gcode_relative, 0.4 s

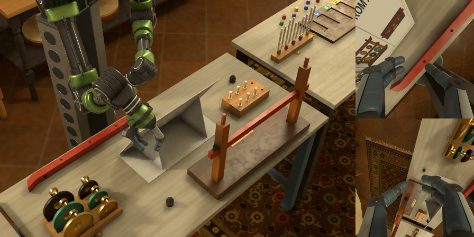R 565 -423 441, 21 3 -98, -97 -14 -21, 28, tips 0 -23 145, 12 22 146, -12 22 146. L 215 -126 127, 2 -22 -98, -93 -36 7, 41, tips 0 30 145, 12 -29 147, -12 -29 147. Base. Camera 1161 -1202 1587, -37 58 -72, 84 54 1

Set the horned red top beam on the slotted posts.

T1 G91 G1 X0.0 Y0.0 Z0.0 A0.0 B0.0 C0.0 S28.3
T2 G91 G1 X-46.8 Y-79.9 Z-27.1 A1.1 B-1.8 C-20.8 S41.4
